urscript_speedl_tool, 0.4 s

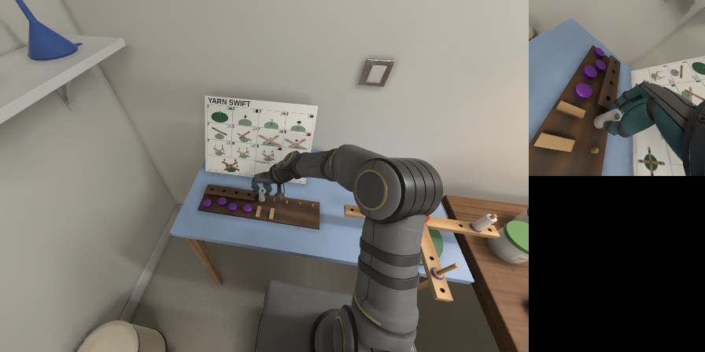R -9 626 453, 0 100 0, -87 0 50, 19, tips 13 23 104, 18 54 105, 3 55 105. Base. Camera 682, 0 76 65, 100 0 0

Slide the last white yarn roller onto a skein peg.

speedl(in_tool([0.000, 0.000, -0.038, 0.00, 0.00, 0.00]), a=5)
rq_move(248)
set_thumb([0.001, 0.008, -0.001])
set_index([0.001, -0.004, 0.000])
set_middle([0.001, -0.004, -0.001])
set_base([0.000, 0.000, 0.000])
